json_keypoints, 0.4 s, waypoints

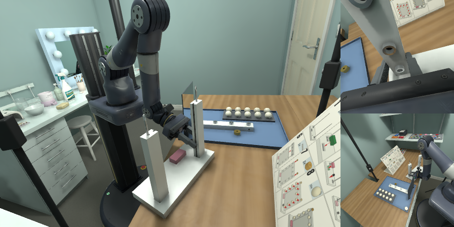R 510 12 78, 90 9 -43, 10 -99 0, 40. Base. Camera 843 -413 454, -66 62 -43, 72 68 -12
{"arm": {"points": [402.1, 1.1, 129.1, 507.0, 42.1, 78.2, 513.1, -17.4, 77.9]}, "base": [0.0, 0.0, 0.000]}

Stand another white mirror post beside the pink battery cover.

{"arm": {"points": [401.8, 2.5, 127.6, 506.7, 49.7, 76.8, 513.5, -25.0, 76.8]}, "base": [0.1, -0.1, 0.001]}
